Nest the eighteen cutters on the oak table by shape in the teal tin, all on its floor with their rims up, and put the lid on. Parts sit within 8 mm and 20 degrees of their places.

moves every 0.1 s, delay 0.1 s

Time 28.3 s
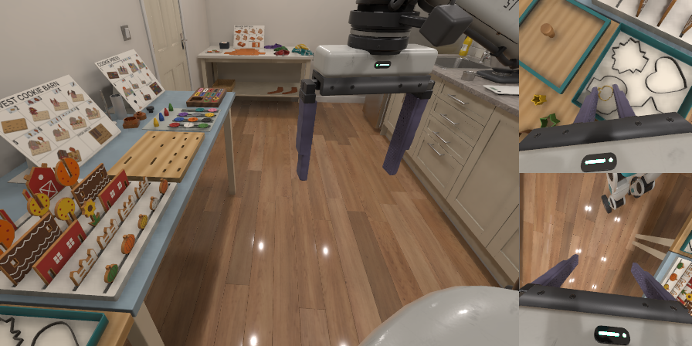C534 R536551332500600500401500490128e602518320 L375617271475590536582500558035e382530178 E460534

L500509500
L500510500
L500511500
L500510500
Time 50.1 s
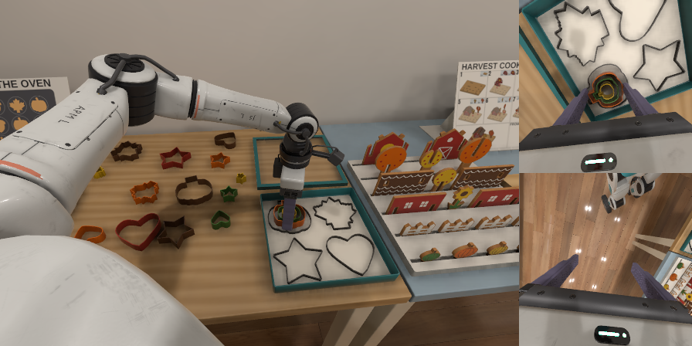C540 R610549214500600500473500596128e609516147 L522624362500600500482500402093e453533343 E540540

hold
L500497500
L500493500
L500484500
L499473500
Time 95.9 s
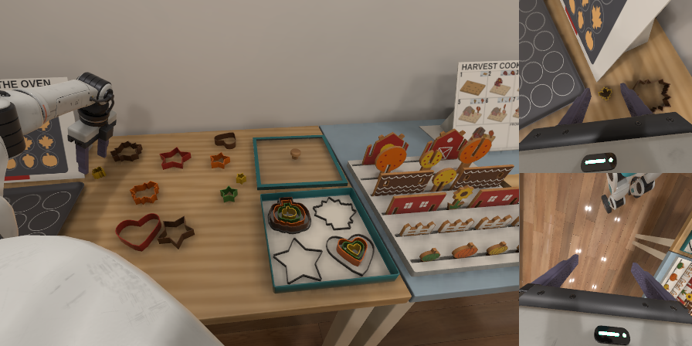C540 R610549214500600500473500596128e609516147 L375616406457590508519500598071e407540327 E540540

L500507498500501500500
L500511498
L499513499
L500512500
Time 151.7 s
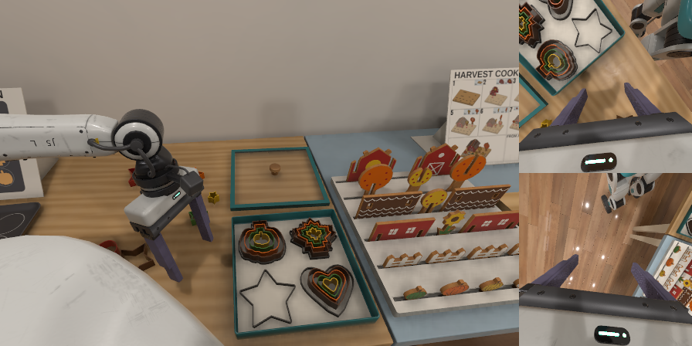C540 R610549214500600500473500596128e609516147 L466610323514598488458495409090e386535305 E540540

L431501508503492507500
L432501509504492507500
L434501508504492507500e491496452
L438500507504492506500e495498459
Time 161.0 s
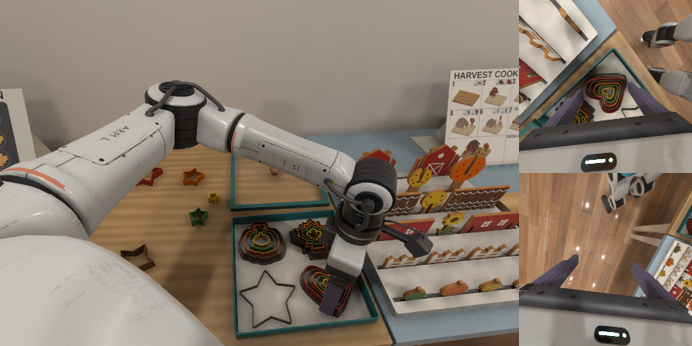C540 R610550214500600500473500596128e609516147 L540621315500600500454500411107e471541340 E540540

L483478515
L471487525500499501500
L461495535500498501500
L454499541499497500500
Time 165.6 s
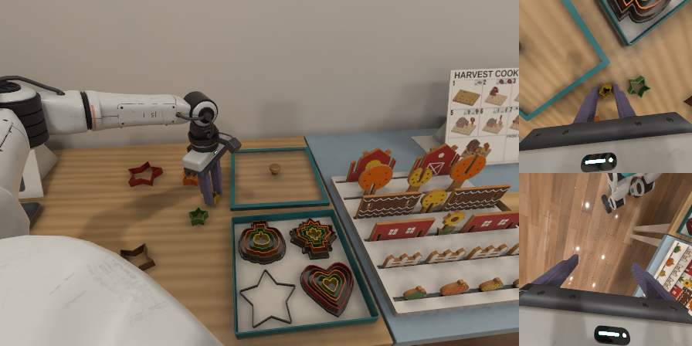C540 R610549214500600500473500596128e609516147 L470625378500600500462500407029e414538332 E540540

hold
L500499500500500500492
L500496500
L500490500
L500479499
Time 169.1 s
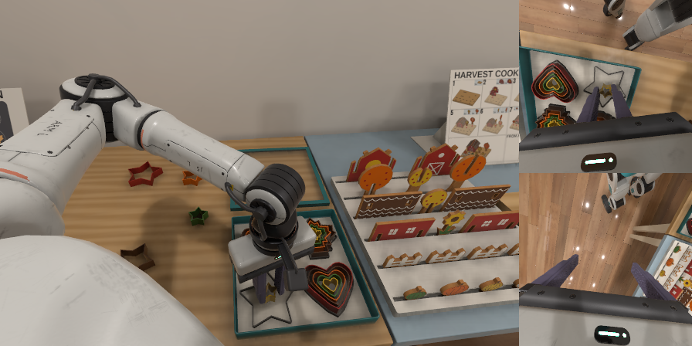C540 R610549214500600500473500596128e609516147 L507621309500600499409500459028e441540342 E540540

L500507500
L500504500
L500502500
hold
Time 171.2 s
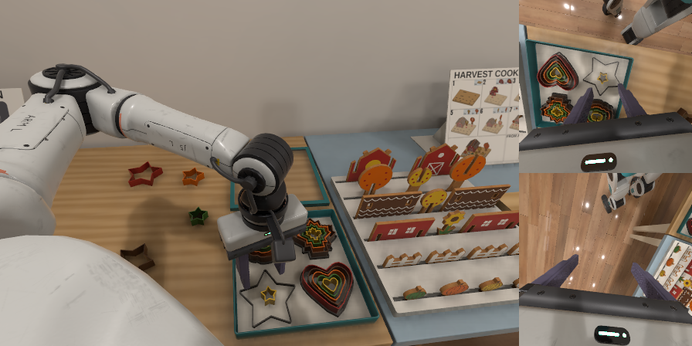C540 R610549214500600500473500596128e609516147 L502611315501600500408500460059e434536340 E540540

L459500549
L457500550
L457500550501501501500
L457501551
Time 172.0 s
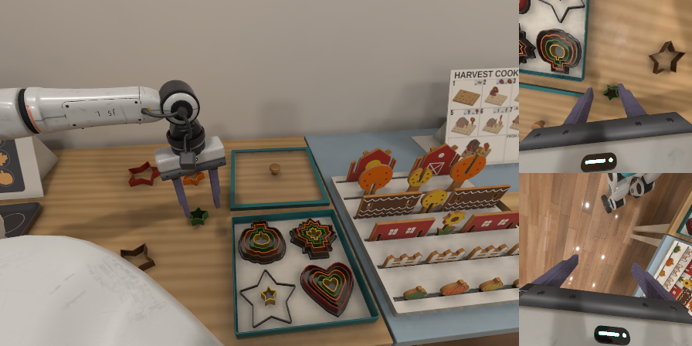C540 R610549214500600500473500596128e609516147 L467610356501600500408501461059e401535322 E540540

L493504510
L498512503501500501500
L500515501
L500513500
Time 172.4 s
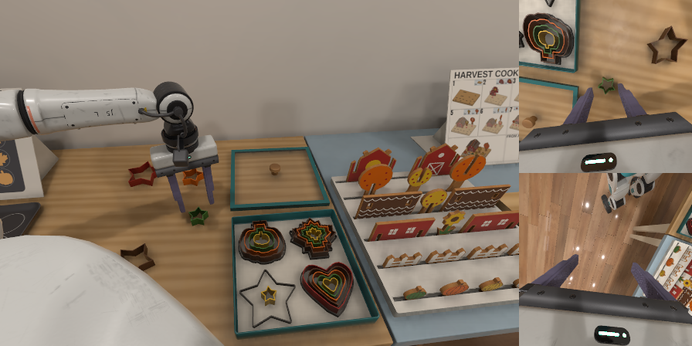C540 R610549214500600500473500596128e609516147 L464614360500600500408500462059e400535322 E540540

L500508500
hold
hold
hold
L499504500
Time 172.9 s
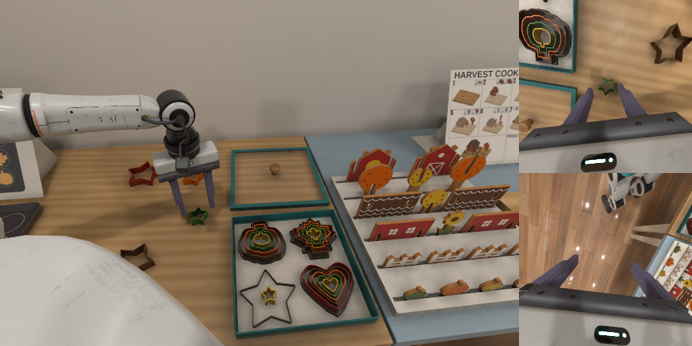C540 R610549214500600500473500596128e609516147 L464617360500600500408500462059e400535322 E540540

L499509501
L499512501
L500513500
L500512500
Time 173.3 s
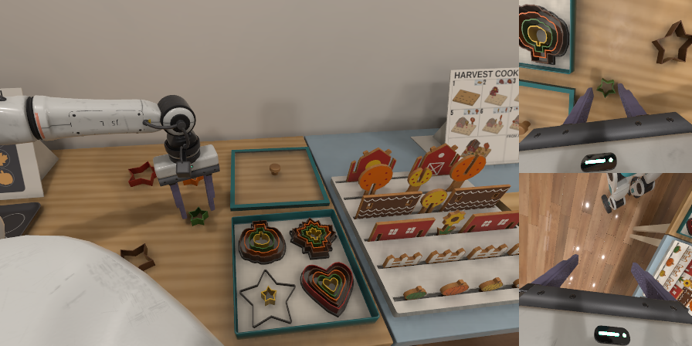C540 R610549214500600500473500596128e609516147 L463620361500600500408500462059e401536322 E540540

L500509500
L500506500
L500504500
hold
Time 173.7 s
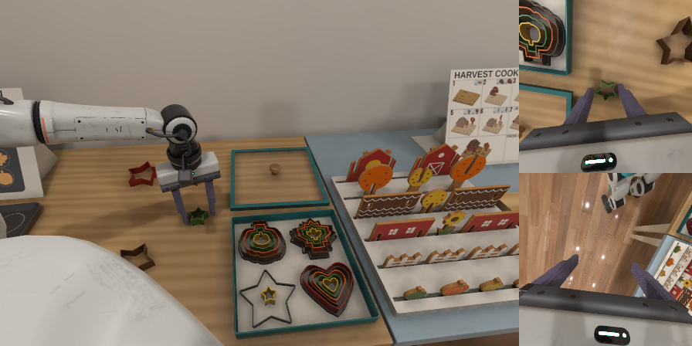C540 R610549214500600500473500596128e609516147 L463624360500600500408500462059e401536323 E540540

hold
hold
L500500500500500500478
hold
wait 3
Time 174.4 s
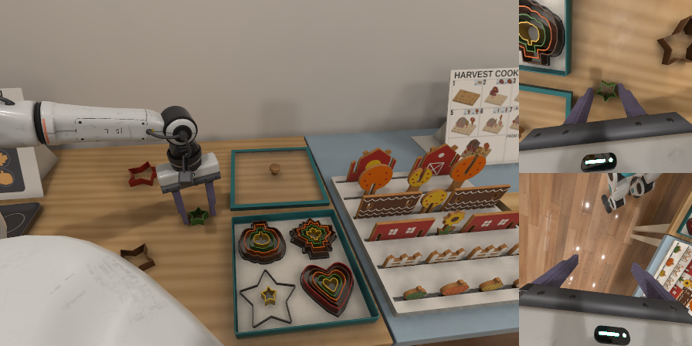C540 R610549214500600500473500596128e609516147 L463625361500600500408500462049e401537323 E540540

hold
L500497500
L500492500500500500492
L500483500
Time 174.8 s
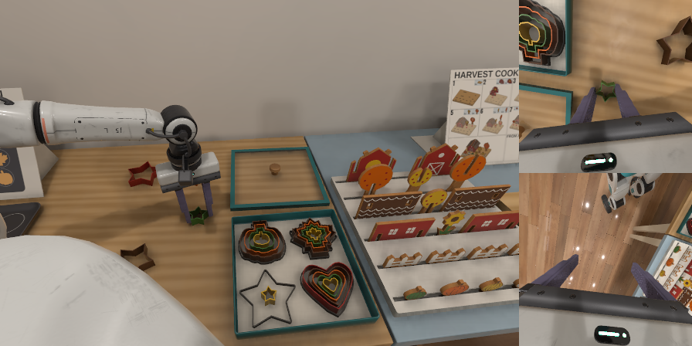C540 R610549214500600500473500596128e609516147 L463624360500600500408500462044e401536323 E540540

L501473499
L507469492
L517473480499499500500
L527482469
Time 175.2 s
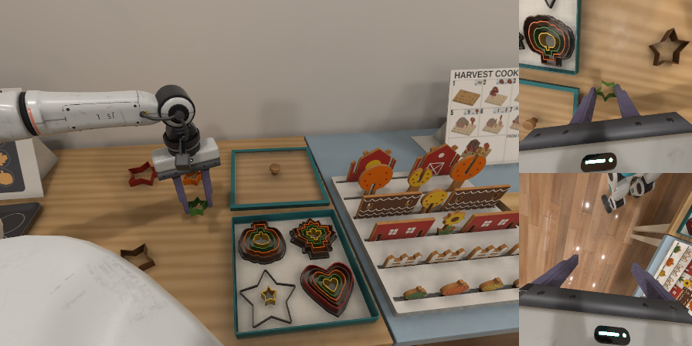C540 R610549214500600500473500596128e609516147 L466612358501600501408501461044e400535322 E540540

Re500500501 L536492458e516497514
L542498451
L544499450500499500500
L543501449499499500500
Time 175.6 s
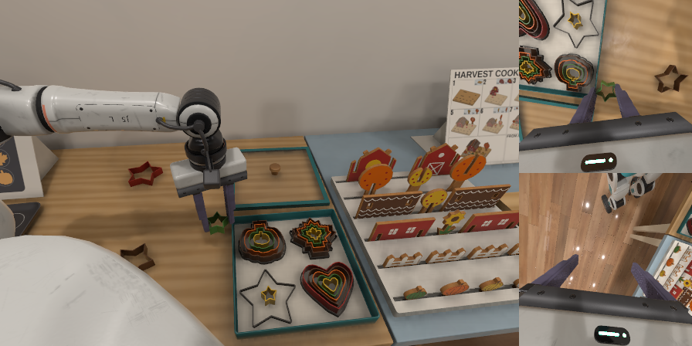C540 R610549214500600500473500596128e609516147 L482609339500600501408500460044e406534327 E540540

L544501449
L543501451e551499524
L539501455499499499500e553498519
L530505465
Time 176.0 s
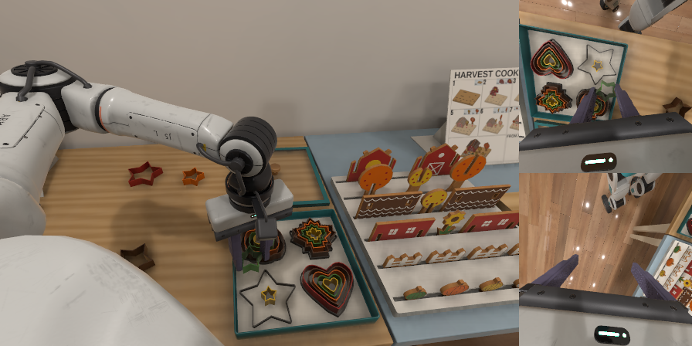C540 R610549214500600500473500596128e609516147 L501609317499600501409500460044e427534338 E540540

L518512479
L508515490
L503513497
L501508500
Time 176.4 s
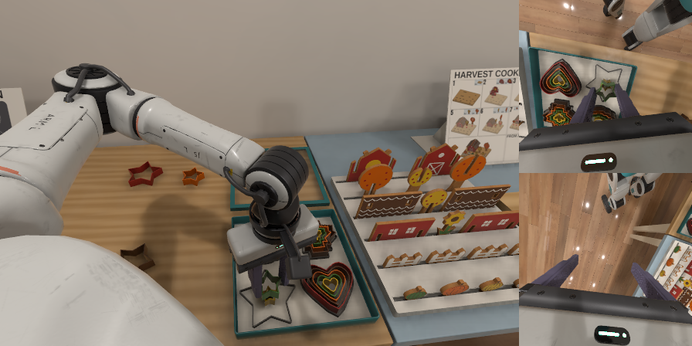C540 R610549214500600500473500596128e609516147 L507614309500600500409500459044e441536342 E540540

L500503500
L499501500
hold
hold
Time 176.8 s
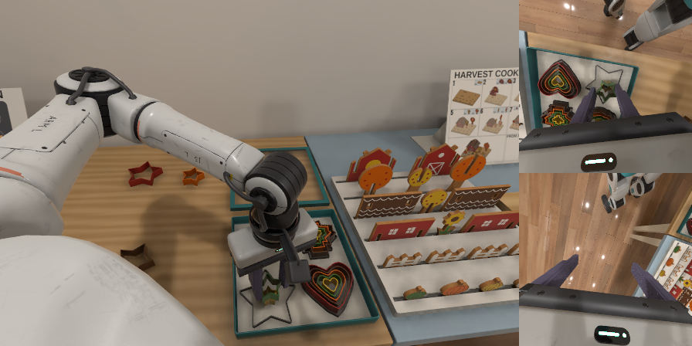C540 R610549214500600500473500596128e609516147 L507615309500600500409500459044e441537342 E540540

hold
L500501500
L500503499500501500500
L500507499
L500509500
L501510500
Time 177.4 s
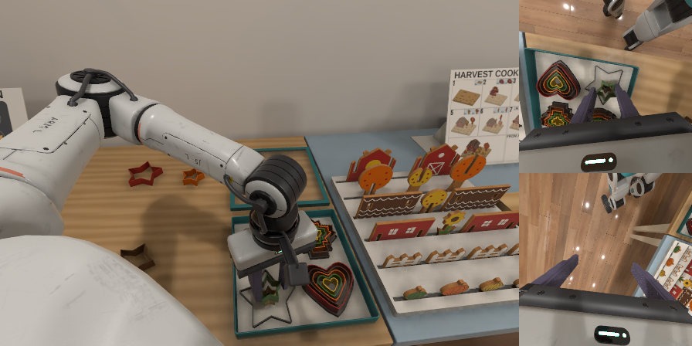C540 R610549214500600500473500596128e609516147 L507617309500600500408500460044e441538342 E540540

L501510500
L500510500
L500510500
L500507500
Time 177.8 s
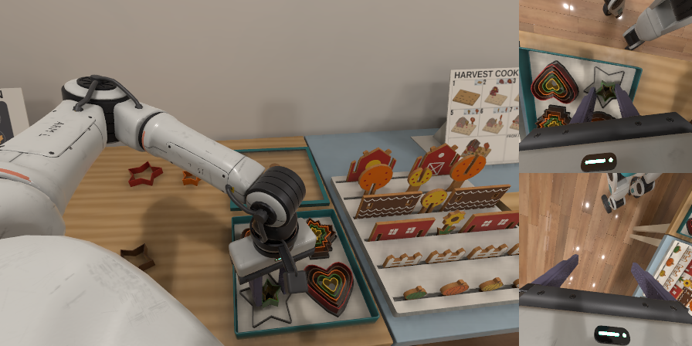C540 R610549214500600500473500596128e609516147 L507621309500600500408500460044e441540342 E540540

L500504500
L500502500
hold
hold
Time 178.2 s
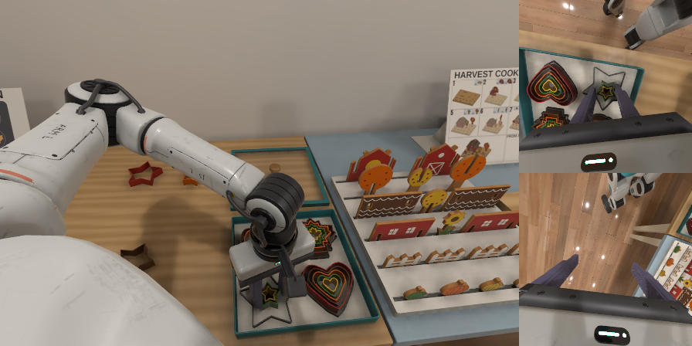C540 R610549214500600500473500596128e609516147 L508624309500600500408500460044e441542342 E540540

L500500500500500500530
hold
hold
hold
hold
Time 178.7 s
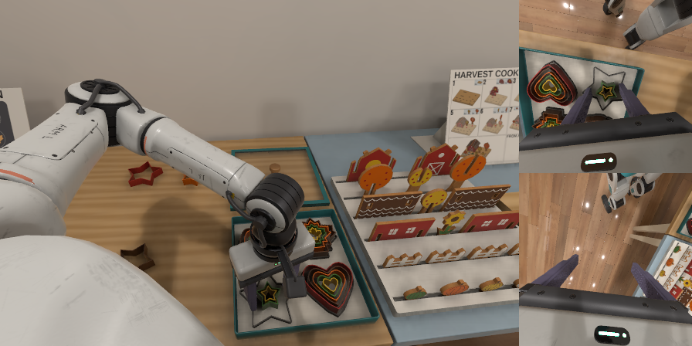C540 R610549214500600500473500596128e609516147 L507624309500600500408500460074e441542342 E540540

hold
L500498500
L500494500
L500485500
L499475501
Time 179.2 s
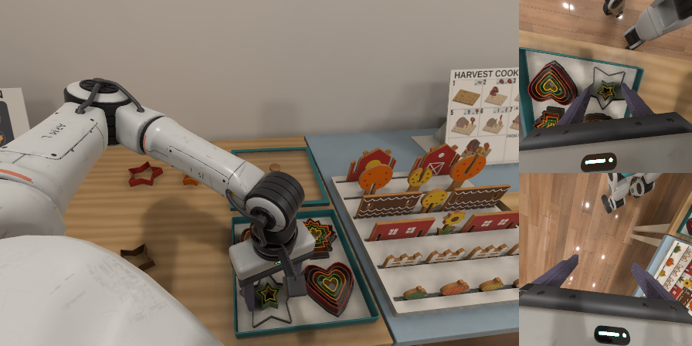C540 R610549214500600500473500596128e609516147 L508622309500600500408500460074e441541341 E540540

L495472507
L489477517499498500500
L481486531499495500500
L472495544500494501500
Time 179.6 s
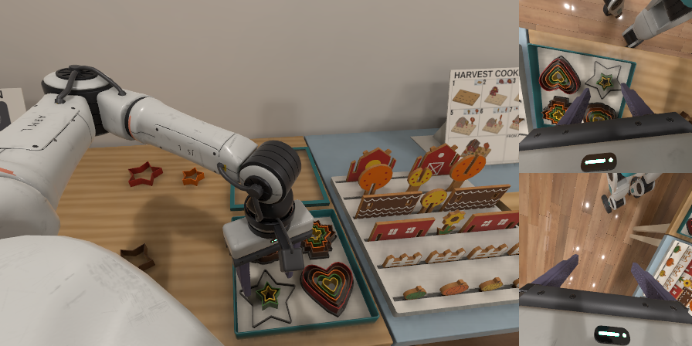C540 R610549214500600500473500596128e609516148 L505612313500600500409500459074e435536341 E540540

L467499551500493501500e456496484
L465500553500493500500e460496482
L466500554501493500500e467498483
L466501554501492501500e475499485
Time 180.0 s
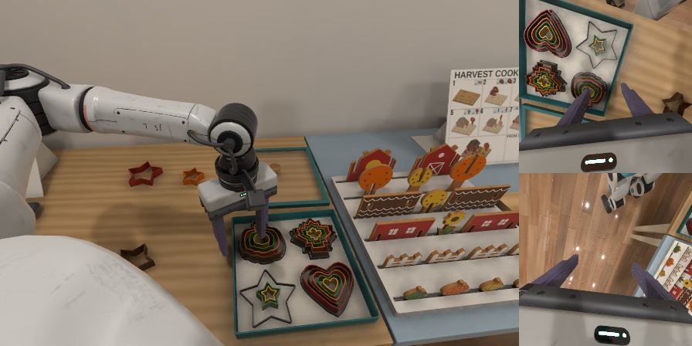C540 R610549214500600500473500596128e609516147 L492610334501600499414500450074e417534334 E540540

L466501554501492501500
L465500554501493501500
L465500554501493500500
L466500554501492500500
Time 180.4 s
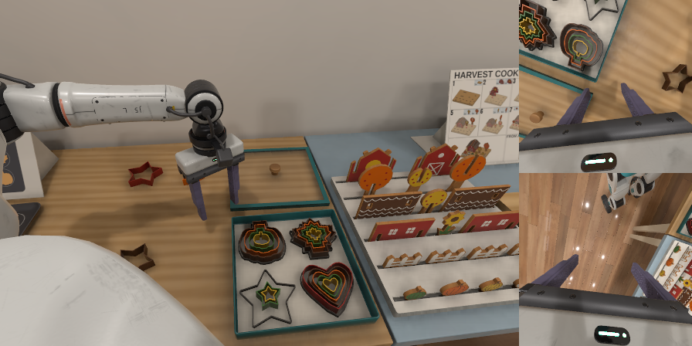C540 R610549214500600500473500596128e609516147 L476610358500600499420500440074e408535328 E540540

L466500554501492501500
L466501554501492501500
L468501551501493501500
L472500547501494501500
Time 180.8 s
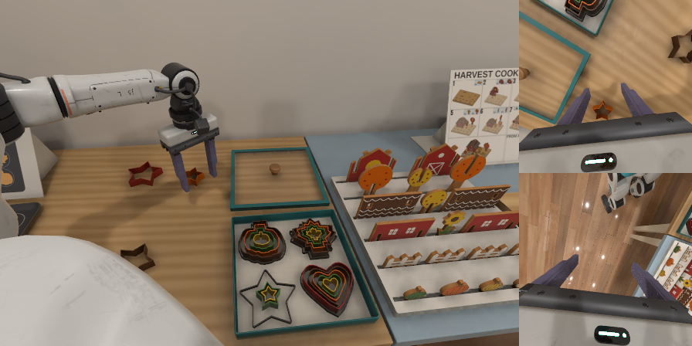C540 R610549214500600500473500596128e609516147 L461610382500600499428500431074e408535329 E540540

Re500500500 L478500536501495500500e515498509
L488501521501497500500
L495505511
L500513504
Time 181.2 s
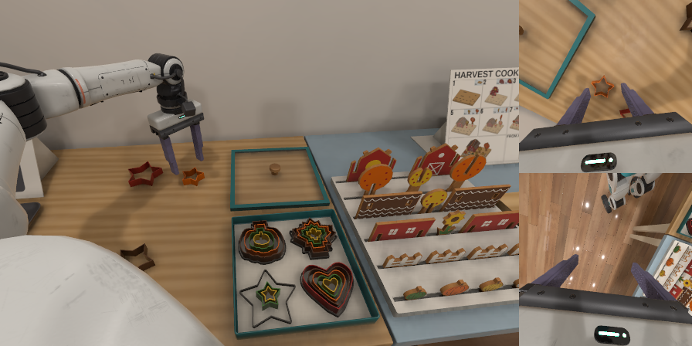C540 R610549214500600500473500596128e609516147 L451611397501600499433500426074e414535332 E540540

L501515501501500501500
L500512500
L500507500
hold
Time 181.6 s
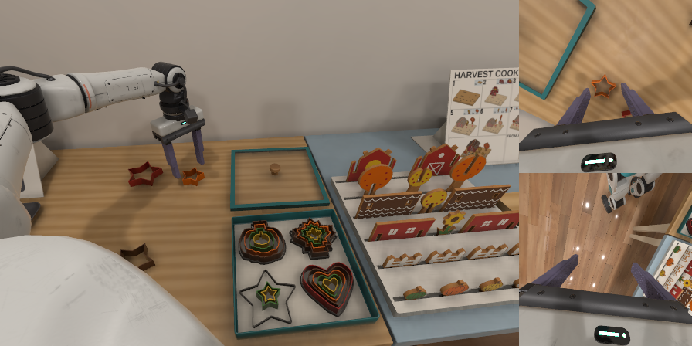C540 R610549214500600500473500596128e609516147 L451616398500600500433500425074e415536333 E540540

L501501500
hold
hold
hold
L499504501
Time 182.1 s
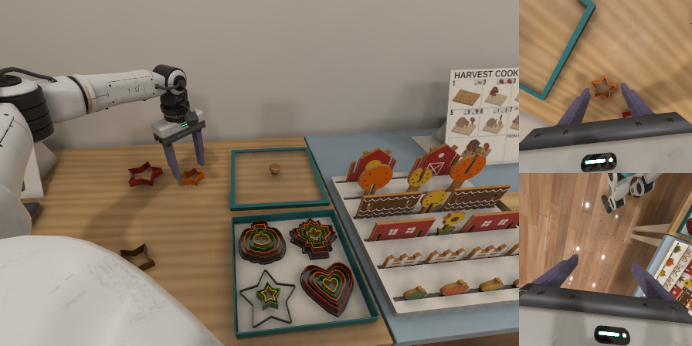C540 R610549214500600500473500596128e609516147 L451617398500600500433500425074e416536333 E540540

L499508503500499500500
L500512502
L500513501
L500512500
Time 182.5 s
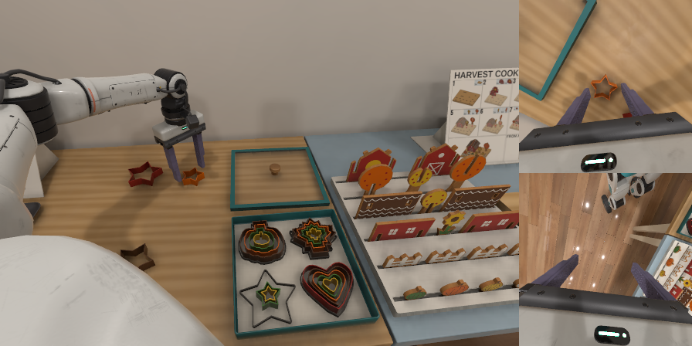C540 R610549214500600500473500596128e609516147 L451620399500600500434500425074e417537334 E540540

L500509500
L500506500
L500503500
L500501500
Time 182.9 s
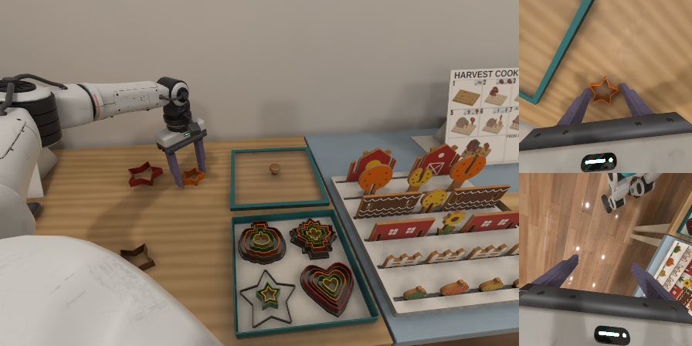C540 R610549214500600500473500596128e609516147 L451624399500600500434500425074e417539334 E540540

hold
hold
L500500500500500500478
hold
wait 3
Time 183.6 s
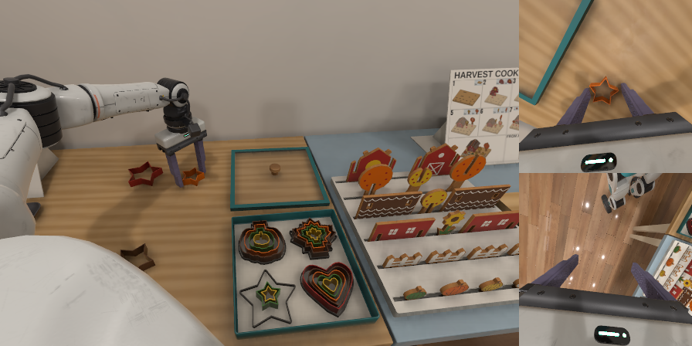C540 R610549214500600500473500596128e609516147 L451625399500600500434500425071e417539334 E540540

hold
L500498500
L500494500500500500492
L500484500
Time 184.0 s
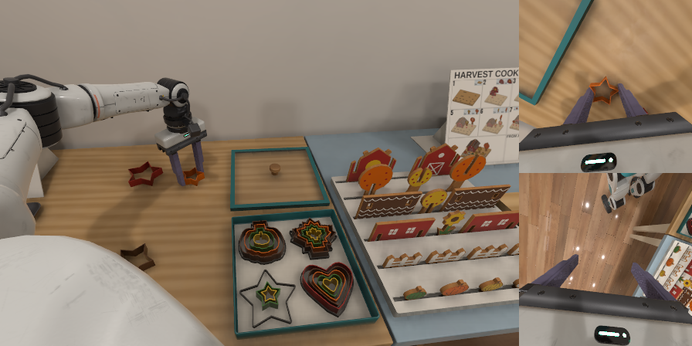C540 R610549214500600500473500596128e609516147 L451624399500600500434500425059e417539334 E540540

L500473499
L504469492
L512473482500499500500
L519481469500498500500
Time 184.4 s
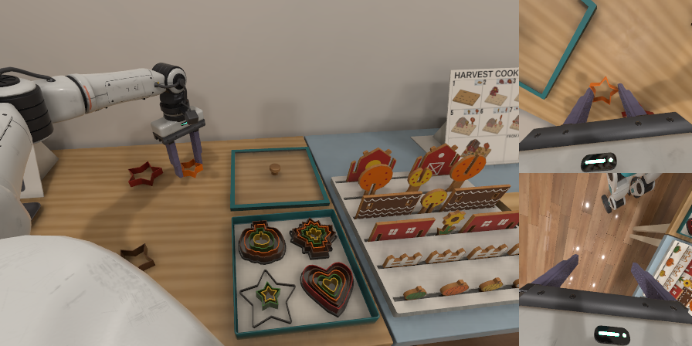C540 R610549214500600500473500596128e609516147 L451614397500600500434500425059e415536333 E540540

L527491455499497500500
L532498448499497500500
L534501445499497499500
L534501444499497499500
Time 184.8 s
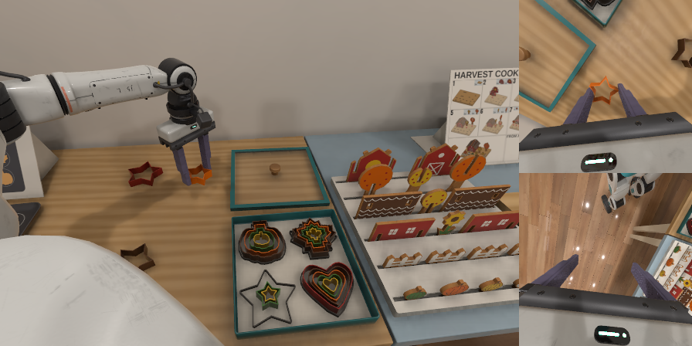C540 R610549214500600500473500596128e609516147 L462609380500600501437501422059e408535328 E540540

L533501444498496500500
Re500500501 L534501444498496500500e506497505
L535501444499497499500
L535500444499497499500
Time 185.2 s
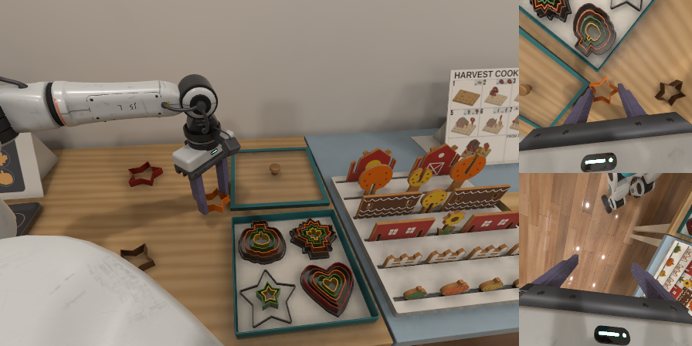C540 R610549214500600500473500596128e609516147 L477609355500600501441501419059e407534328 E540540

L534501444498497500500
L534501444499496500500
L535501444499496499500
L533501447499497499500e544498519
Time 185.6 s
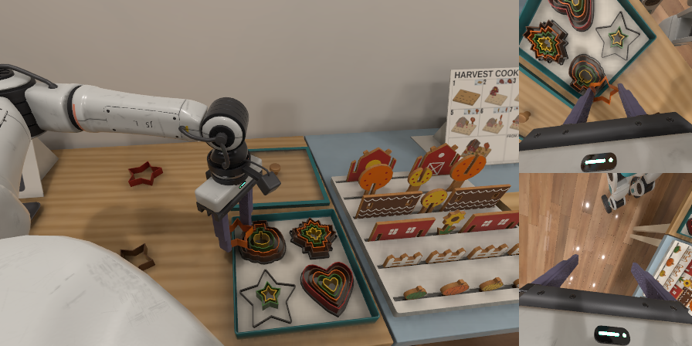C540 R610549214500600500473500596128e609516147 L492609331500600501446501416059e417534334 E540540

L530501451499498500500
L523505463499498500500
L513513478
L506515490
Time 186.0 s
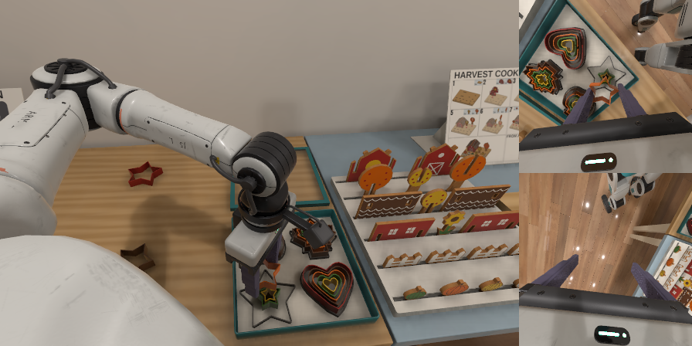C540 R610549214500600500473500596128e609516148 L504610310499600501449501414059e437535341 E540540

L502512497
L501508499
hold
hold
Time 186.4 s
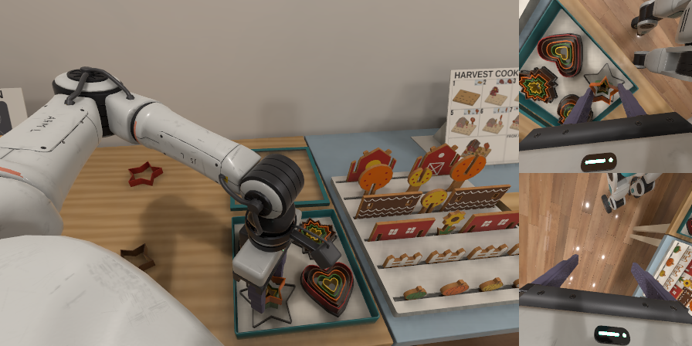C540 R610549214500600500473500596128e609516147 L506615307500600500449500414059e440538342 E540540

hold
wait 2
L500501501500499500500
L501503501
L501506500500499500500
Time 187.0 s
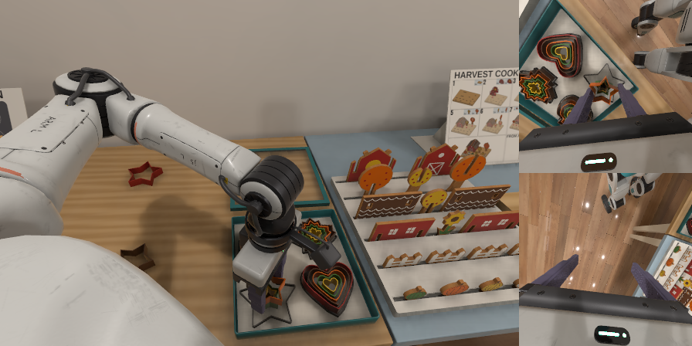C540 R610549214500600500473500596128e609516147 L506616308500600500450500413059e440538342 E540540

L500508500
L500509500
L500510500
L500511500
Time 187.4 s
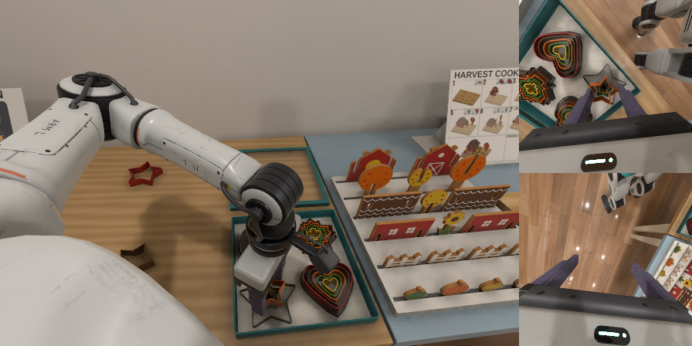C540 R610549214500600500473500596128e609516147 L506619308500600500451500413059e440539342 E540540

L500510500
L500507500
L500505500
hold
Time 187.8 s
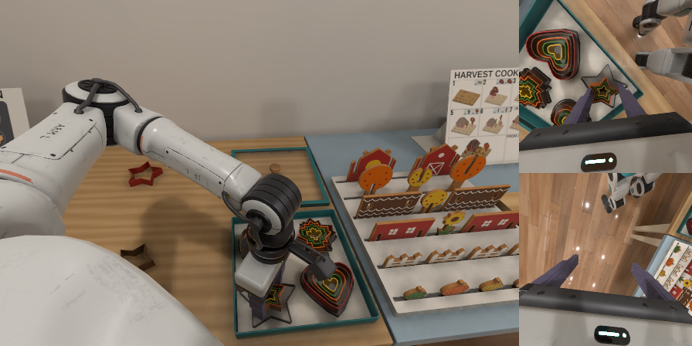C540 R610549214500600500473500596128e609516147 L506623308500600500451500413059e441541341 E540540

hold
L500501500500500500530
hold
hold
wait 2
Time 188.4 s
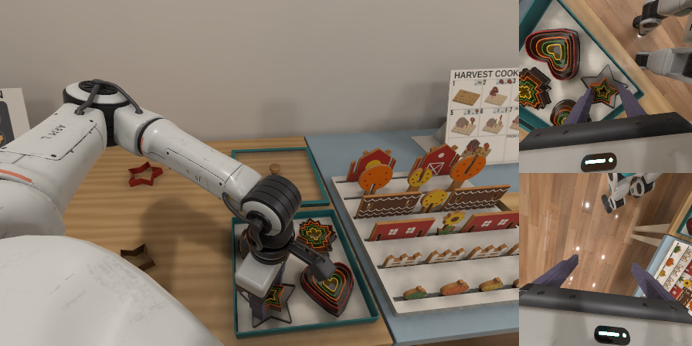C540 R610549214500600500473500596128e609516147 L506624308500600500451500413069e441542341 E540540

hold
L501499500
L501495500
L500490500
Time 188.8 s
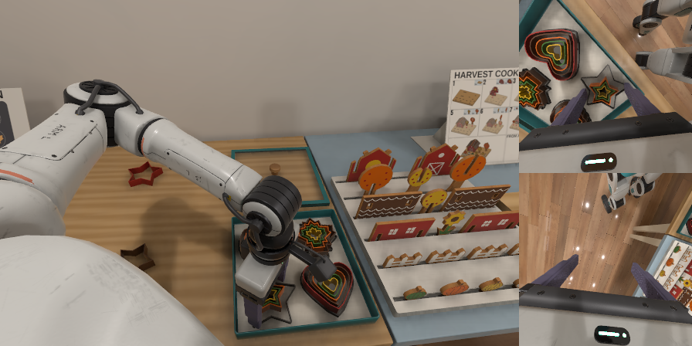C540 R610549214500600500473500596128e609516147 L506623308500600500451500413089e441542341 E540540

L499480500
L496472501
L487474504500499500500
L474482507499498500500
